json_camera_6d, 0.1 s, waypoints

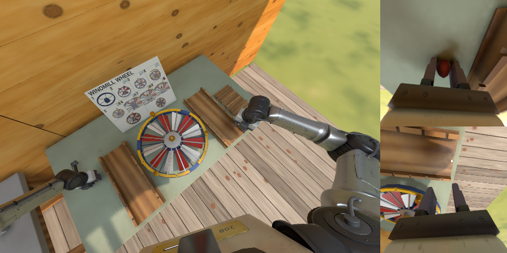R 253 -5 656, -1 36 93, 83 52 -20, 37. L -531 296 736, 0 37 93, 87 -46 18, 31. Base. Head -15 69. Camera 803, 0 -36 -93
{"right": {"position": [0.253, -0.005, 0.656], "rotation": [0.561, -0.771, 0.302, 0.828, 0.525, -0.198], "gripper": 0.037}, "left": {"position": [-0.531, 0.296, 0.736], "rotation": [-0.495, -0.808, 0.320, 0.869, -0.462, 0.180], "gripper": 0.031}, "base": [0.000, 0.000, 0.000], "head": [-0.261, 1.199]}

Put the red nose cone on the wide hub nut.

{"right": {"position": [0.253, -0.005, 0.655], "rotation": [0.566, -0.768, 0.300, 0.824, 0.529, -0.201], "gripper": 0.037}, "left": {"position": [-0.531, 0.296, 0.736], "rotation": [-0.488, -0.812, 0.320, 0.873, -0.454, 0.179], "gripper": 0.000}, "base": [0.000, 0.000, 0.000], "head": [-0.254, 1.190]}
